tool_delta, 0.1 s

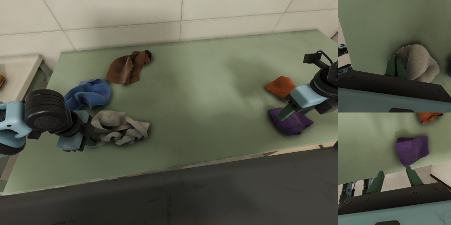R 371 353 217, 14 99 4, 96 -15 22, 60. L -270 467 169, 1 100 1, -5 -1 100, 4. Base. Head -8 58. Camera 1280, 0 85 53, 100 0 0

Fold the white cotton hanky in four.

R500500500 L500499502500500500496 B500500500 E500500
